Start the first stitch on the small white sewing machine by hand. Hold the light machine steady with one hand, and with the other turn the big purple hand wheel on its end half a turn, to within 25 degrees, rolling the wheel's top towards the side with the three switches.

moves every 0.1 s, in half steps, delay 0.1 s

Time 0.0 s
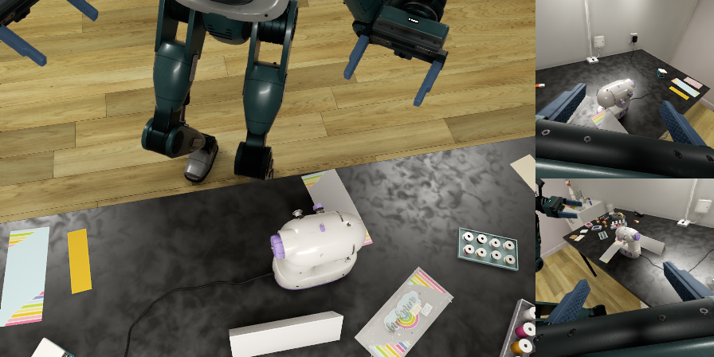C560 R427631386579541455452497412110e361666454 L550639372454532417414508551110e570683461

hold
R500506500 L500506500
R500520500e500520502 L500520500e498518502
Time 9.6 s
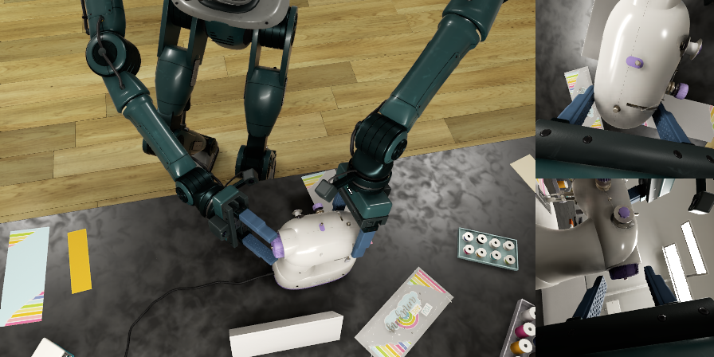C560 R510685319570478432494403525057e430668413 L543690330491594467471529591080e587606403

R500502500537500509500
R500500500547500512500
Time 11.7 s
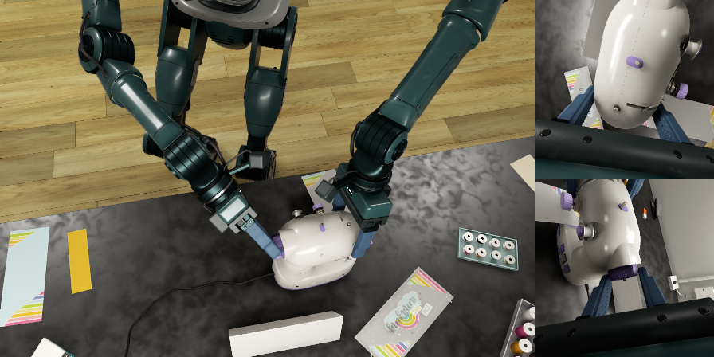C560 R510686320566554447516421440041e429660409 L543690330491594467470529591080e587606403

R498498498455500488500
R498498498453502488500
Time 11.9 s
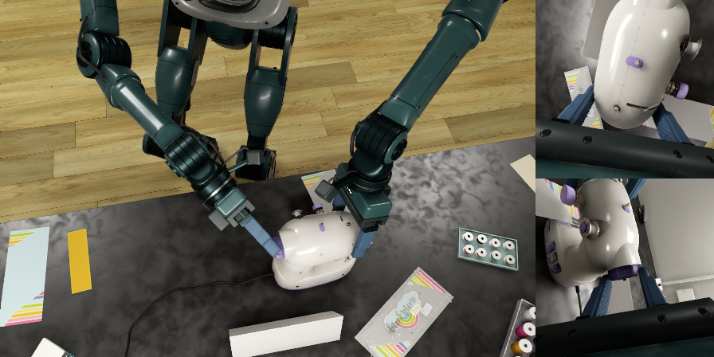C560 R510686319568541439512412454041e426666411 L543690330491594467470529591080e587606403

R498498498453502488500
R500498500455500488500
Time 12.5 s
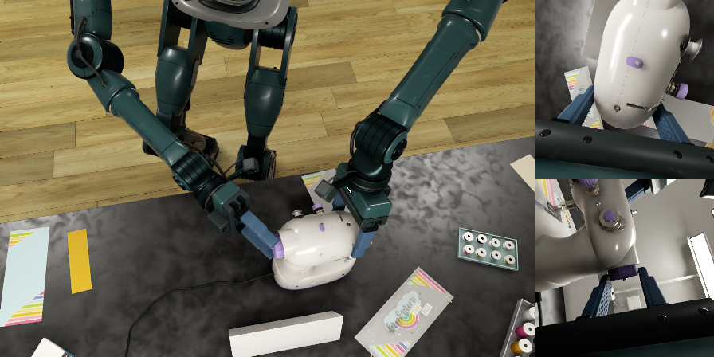C560 R510685319570494429498400507041e421669412 L543690330491594467471529591080e587606403

R498502498472502494500
R498502498480500496516
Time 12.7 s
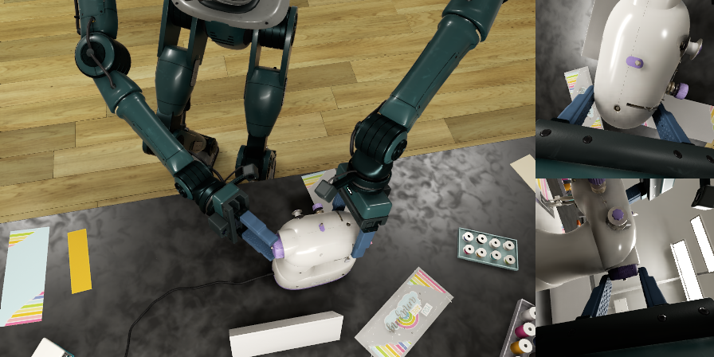C560 R510684320570482431495402520041e425668412 L543690330491594467471529591080e587606403

hold
R500502498498502500500
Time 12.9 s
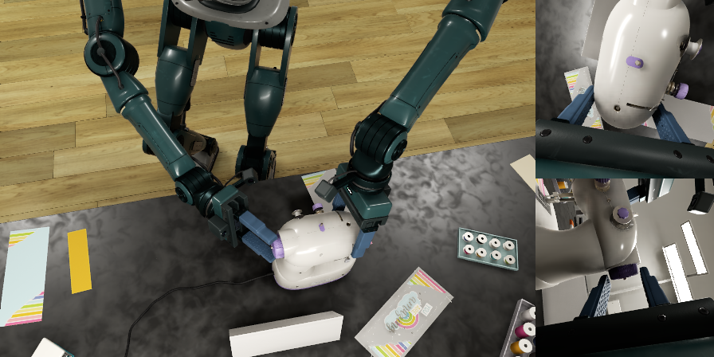C560 R509685319570477432493404526049e430668412 L543690330491594467471529591080e587606403

hold
R502500500504500500500
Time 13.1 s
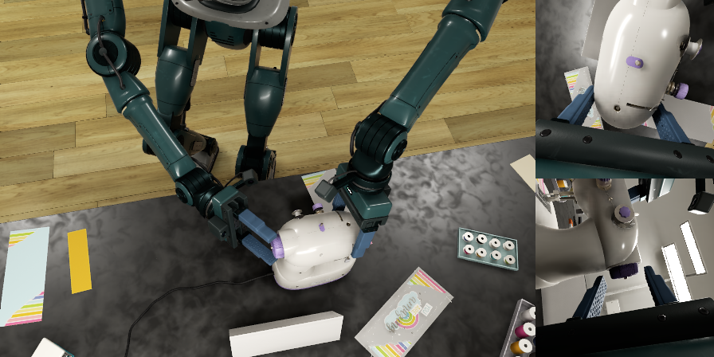C560 R510685319570476432493404526057e430668412 L543690330491594467471529591080e587606403

R500500500514500503500
R500500498524500506500
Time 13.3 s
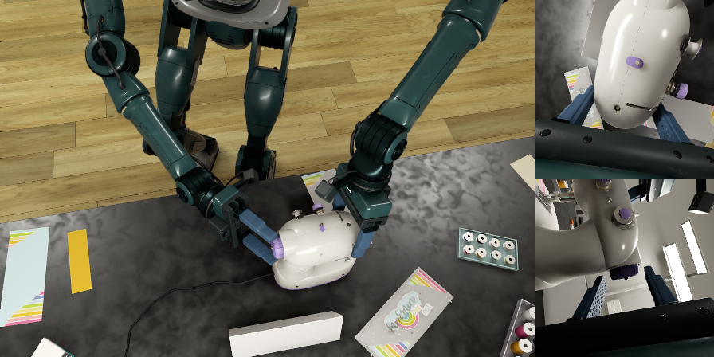C560 R510685319570478432494403524057e430668412 L543690330491594467471529591080e587606403

R500500498537500511500
R500500500547500514500
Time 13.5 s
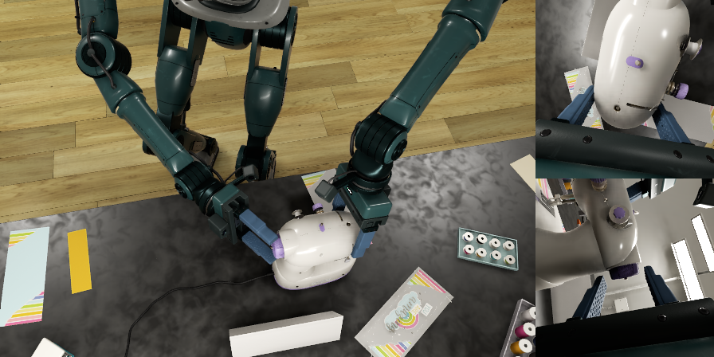C560 R510685319570488429496401513057e426668412 L543690330491594467471529591080e587606403

R502498502545498512500
R502500502541496509500e520534526
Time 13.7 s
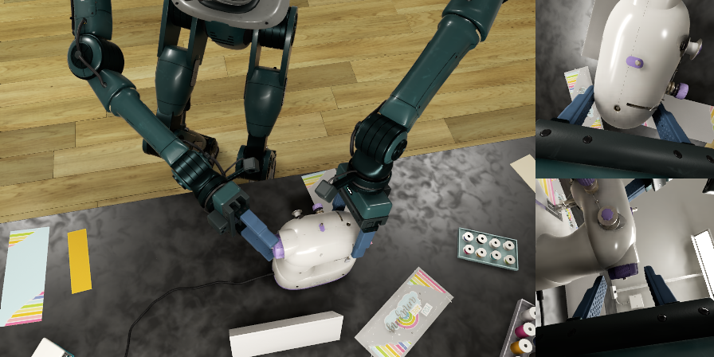C560 R510685319570504429501400495057e421670413 L543690330491594467471529591080e587606403

R500504502543498512500
R498504500549500514500e523486494
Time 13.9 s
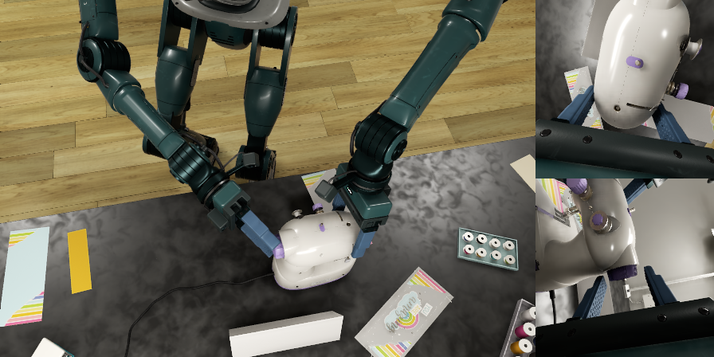C560 R510685319570518431505402480057e423674415 L543690330491594467470529591080e587606403

R498506500553500514500
R500504500555500515500
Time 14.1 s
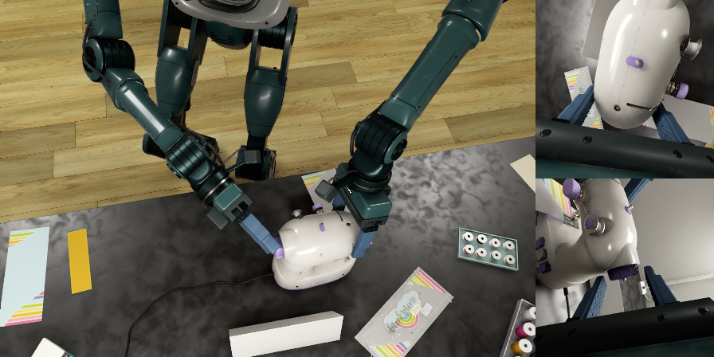C560 R510685319569534436510408462057e426673415 L543690330491594467470529591080e587606403

R504504504551500514500e521426464
R502502502539500511500
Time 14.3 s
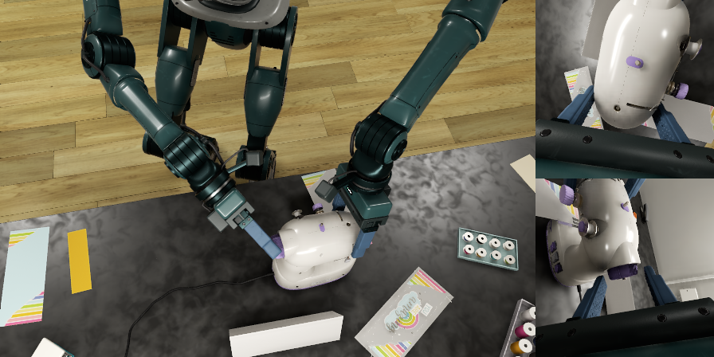C560 R510686319567550445514419444057e428667411 L543690330491594467470529591080e587606403

R498502500525500508460
R500502502512498503460
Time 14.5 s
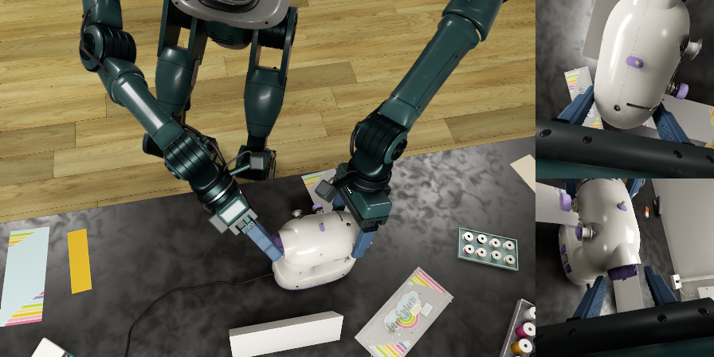C560 R509686320564559451517427434057e430659408 L543690330491594467470529591080e587606403

R500500502502500500460
R500500500500500500460
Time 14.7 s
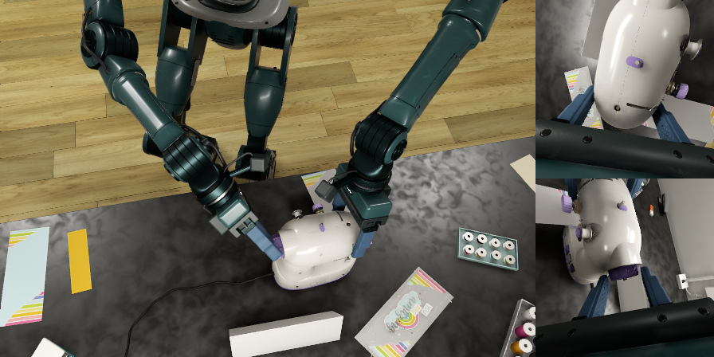C560 R509686320564561454518429431043e432657407 L543690330491594467470529591080e587606403

R502500500500500500490
R502500500500500500490
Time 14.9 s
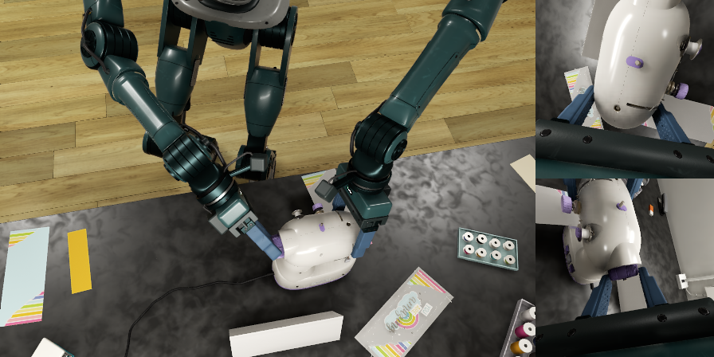C560 R509686320564561454518429431041e432657407 L543690330491594467470529591080e587606403

R500500500496500500490
R500500500488500497500
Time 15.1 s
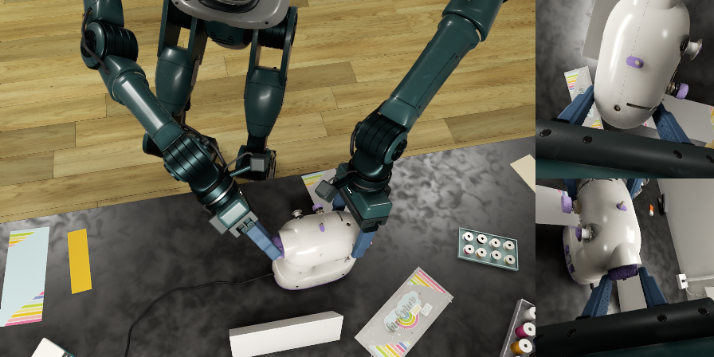C560 R509686320564561453518429432041e432657407 L543690330491594467470529591080e587606403

R500500498476500494500
R500500498465500491500
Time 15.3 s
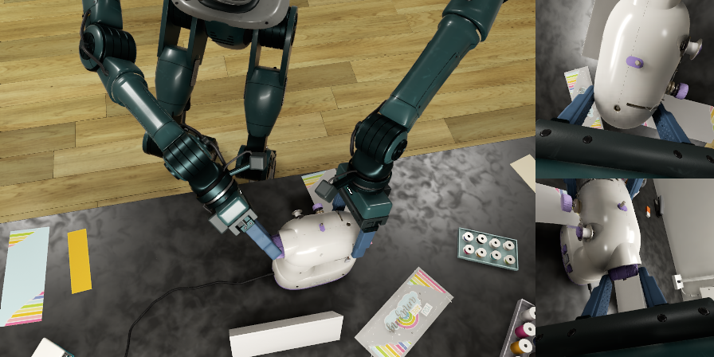C560 R509686320565557450517425436041e431658408 L543690330491594467470529591080e587606403

R500498498457500488500
R498498498455502488500
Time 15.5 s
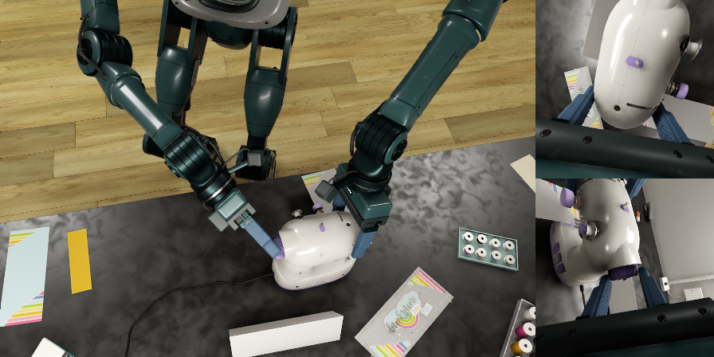C560 R510686319567546442514416448041e427664410 L543690330491594467470529591080e587606403

R498498498453502488500
R498498498453500488500
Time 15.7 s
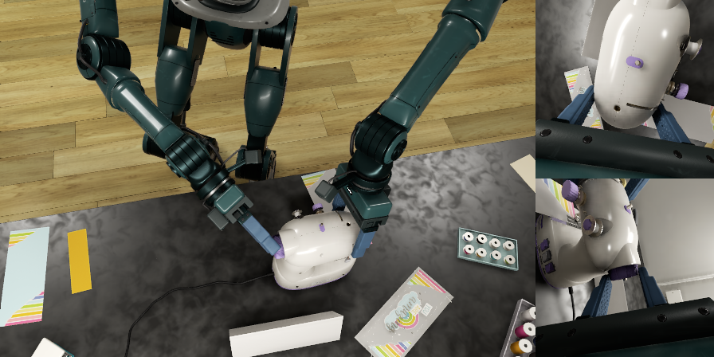C560 R510686319569532435509407464041e425669413 L543690330491594467470529591080e587606403

R500498500455500488500
R500498498455502488500
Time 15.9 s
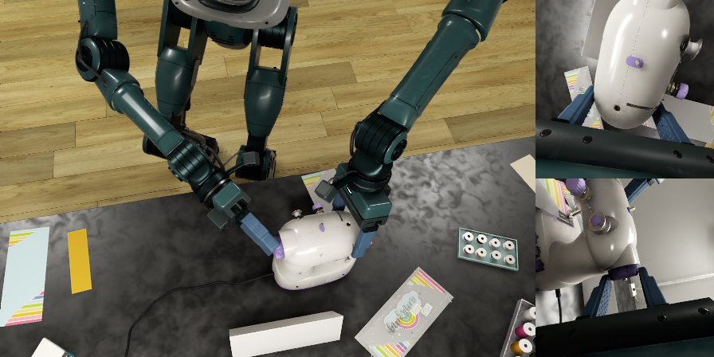C560 R510685319570516431505402482041e423673415 L543690330491594467470529591080e587606403

R500500498455502488500
R500500498459502491500
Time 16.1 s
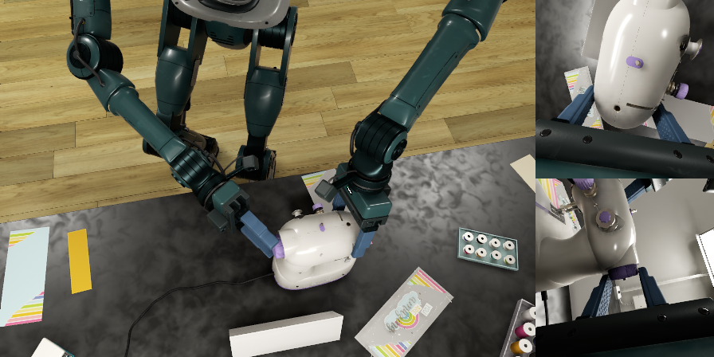C560 R510685319570500429500400500041e421670413 L543690330491594467471529591080e587606403

R500502498465502491500
R498502498472502494500
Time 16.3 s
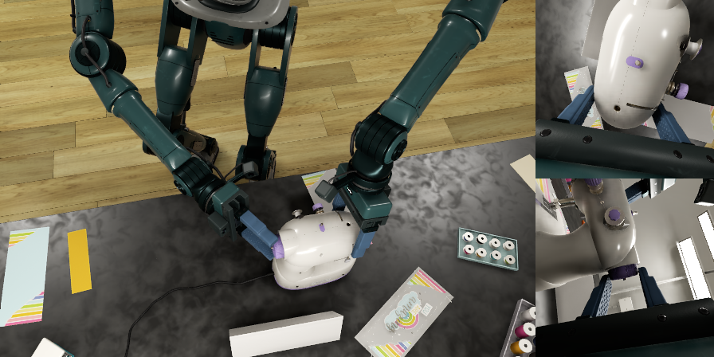C560 R510684320570486430496401515041e423667411 L543690330491594467471529591080e587606403

R500502498482502497516
hold
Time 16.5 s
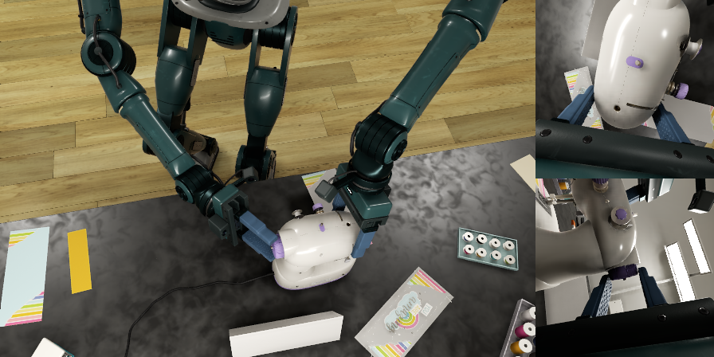C560 R510684320570478432493403525041e428667412 L543690330491594467471529591080e587606403

hold
hold
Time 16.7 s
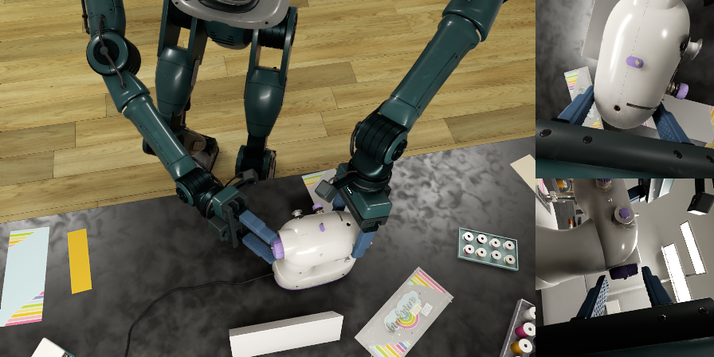C560 R510685319570476432493404526054e431667412 L543690330491594467471529591080e587606403

R500500500500500500500
hold
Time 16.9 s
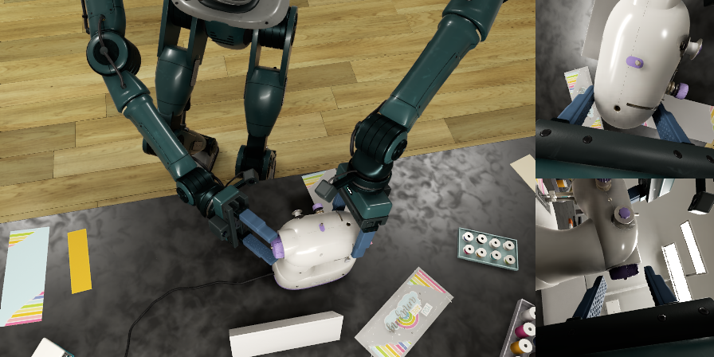C560 R510685319569477432493404526057e431667412 L543690330491594467471529591080e587606403

hold
hold
L502500500500500500520
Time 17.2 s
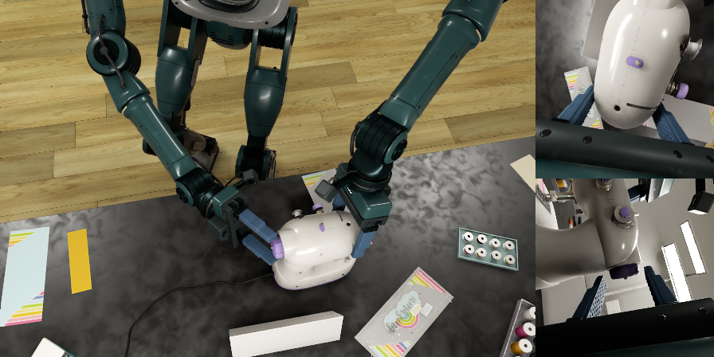C560 R510685319569476432493404526057e431667412 L543690330491594467471529591080e587606403

hold
hold
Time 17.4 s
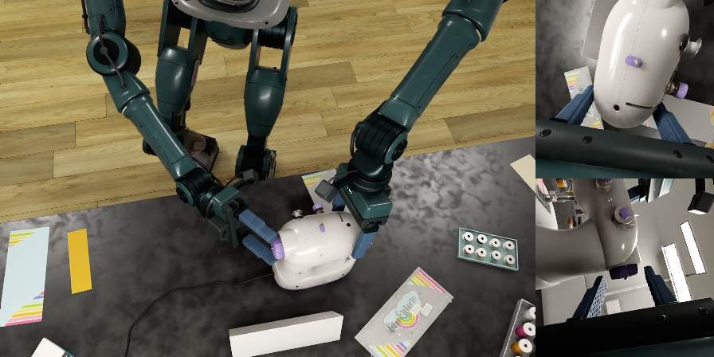C560 R510685319569476432493404526057e431667412 L543690330491594467471529591087e587606403

L498500500
Le504506502
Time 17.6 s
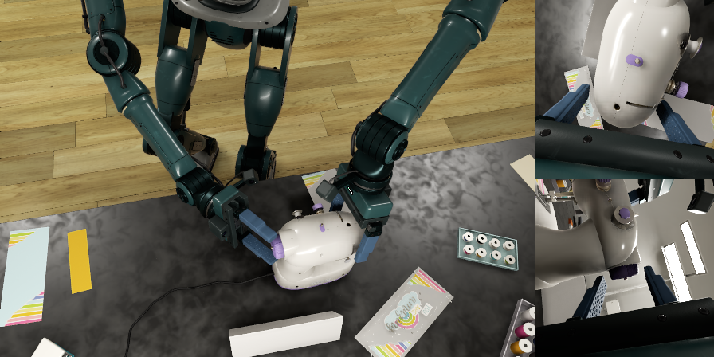C560 R510685319569476432493404526057e431667412 L543690330491594467471529591100e587606403

hold
R496500502 L502494502500500500510
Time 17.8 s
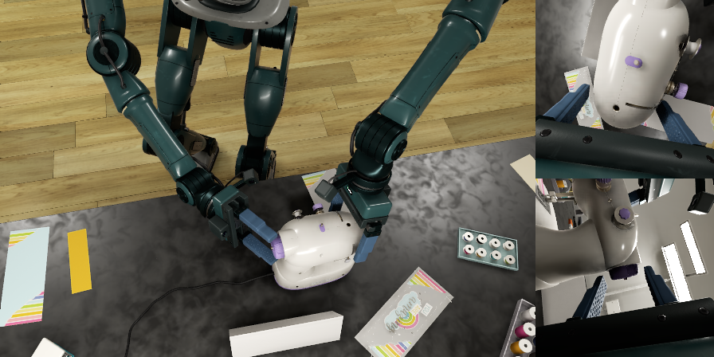C560 R510685320569476432493404526057e431667412 L543690330491594467471529591100e587607403

R485500507 L503476508
R472502518500500500515 L505452516
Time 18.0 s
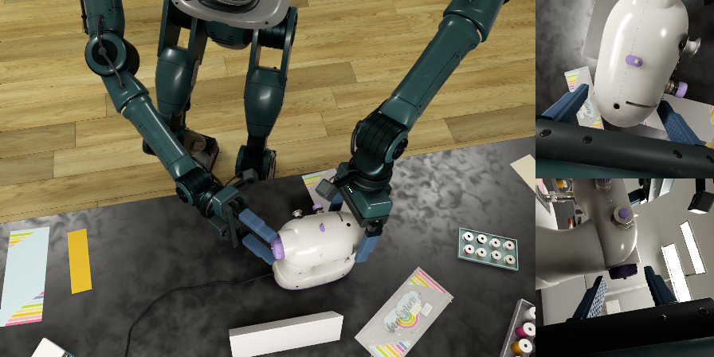C560 R509685320569477432493404526057e430667412 L543689330491594467471529591107e588607403

R457502531 L508424527
R447500540e408536522 L511404535
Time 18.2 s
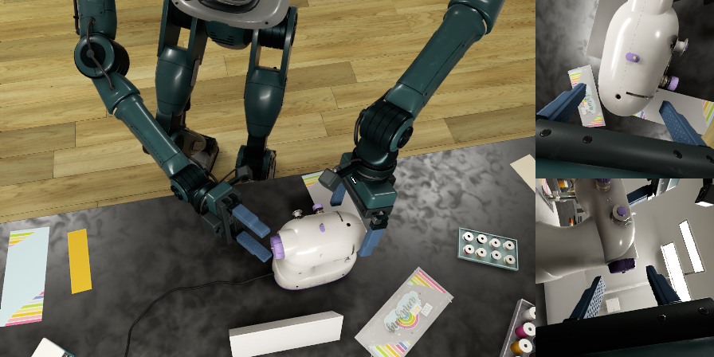C560 R506685322569477432493404526067e424669413 L544683332491594467471529591110e590607406

R440496547e407536532 L511396537
R442492549 L509406535
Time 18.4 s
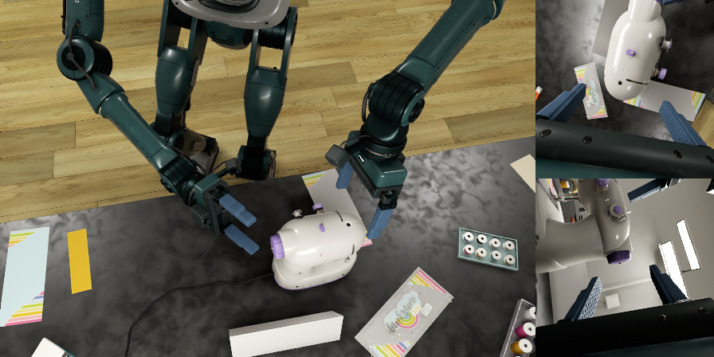C560 R499685327569477432493404526072e414673415 L545672336491594467471529591110e594607412

R444490550 L506430527
R452492544 L505458516
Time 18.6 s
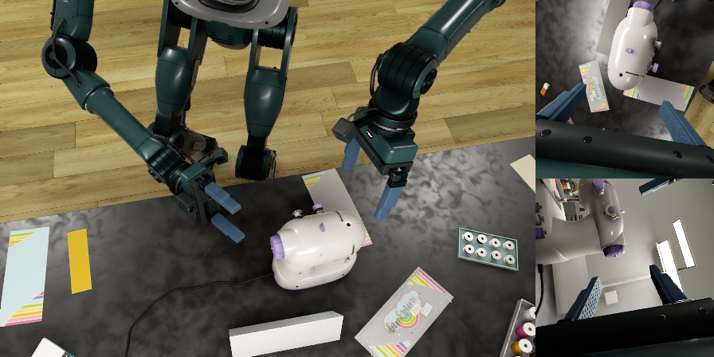C560 R493684332569477432493404526072e404676419 L546662339491594467471529591110e596608416

R465494531 L501482506
R480496520
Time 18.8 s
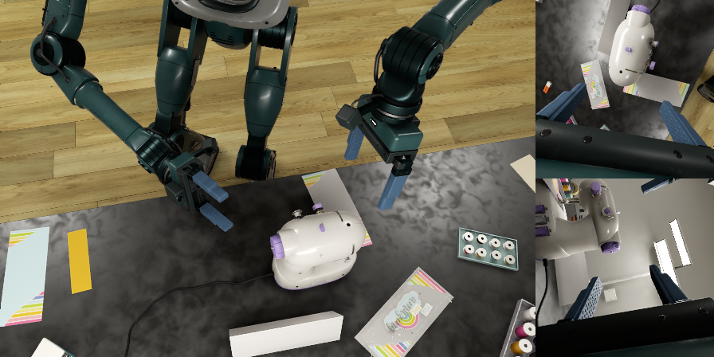C560 R488684337569477432493404526072e397679423 L546659341491594467471529591110e597609418

hold
hold
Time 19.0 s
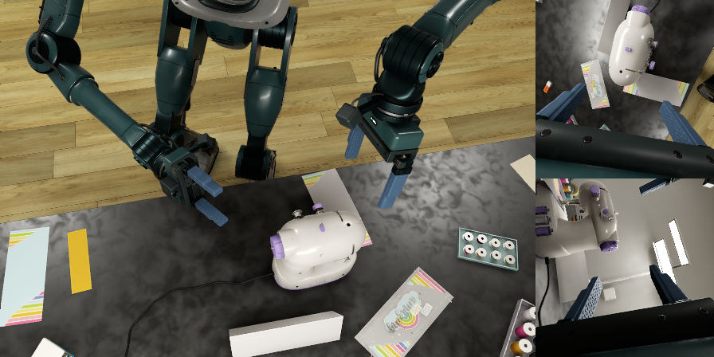C560 R486683339569477432493404526072e394679425 L546659341491594467471529591110e597608418

L502500500
hold
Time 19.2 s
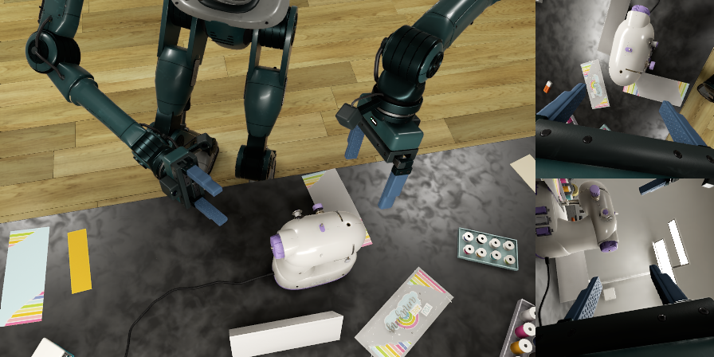C560 R486683339569477432493404526072e394679425 L546659341491594467471529591110e597608418

R500498500 L500500500
hold
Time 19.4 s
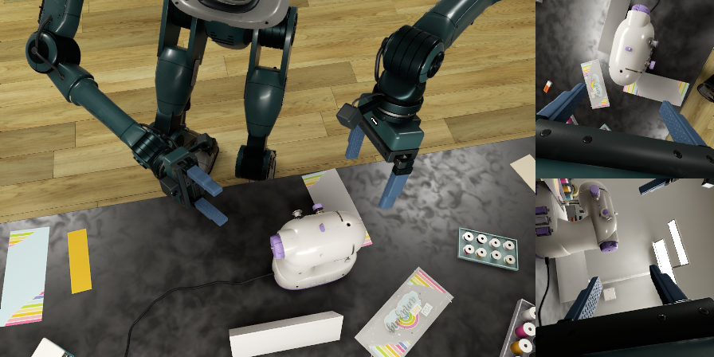C560 R486683338569477432493404526072e394679425 L546659341491594467471529591110e597608418

hold
hold
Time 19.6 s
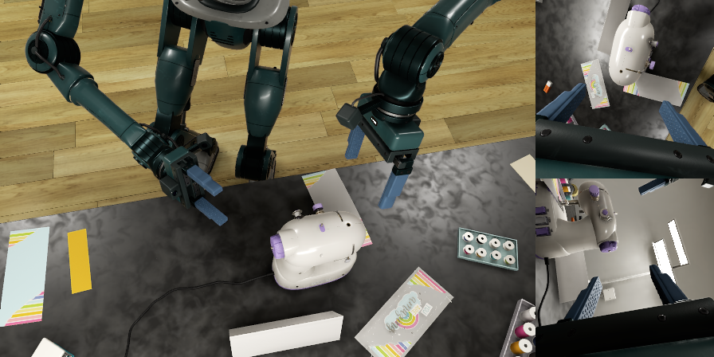C560 R486683339570477432493404526072e394679425 L546659341491594467471529591110e597608418

hold
hold
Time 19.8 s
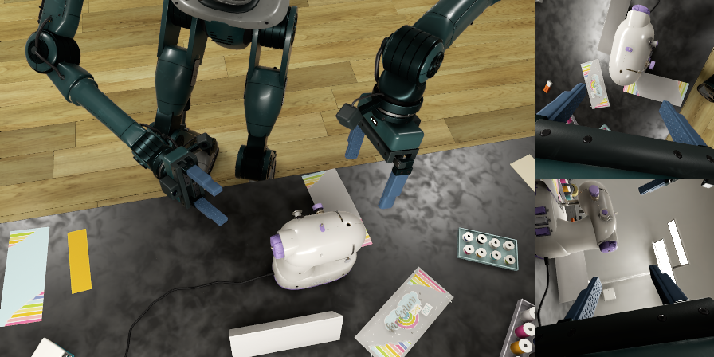C560 R486683339570477432493404526072e394679425 L546659341491594467471529591110e597608418

hold
hold
